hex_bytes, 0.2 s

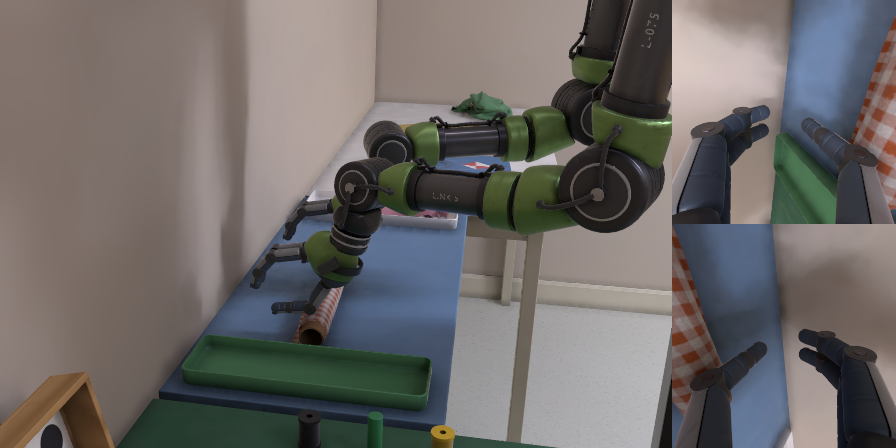R -57 506 1279, -83 55 14, -54 -84 9, 34, tips 0 -28 146, 12 24 147, -12 24 146. L -96 515 1099, -82 55 14, 55 83 -9, 35, tips 0 28 146, 12 -24 146, -12 -24 147. Base. Camera 1365, 0 34 94, 100 -1 0

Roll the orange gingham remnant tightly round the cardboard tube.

7FC73A6FE800800800BC280081B7F9800800800800800800800800800800800800B8D8007F07F2800800800800800800800800800
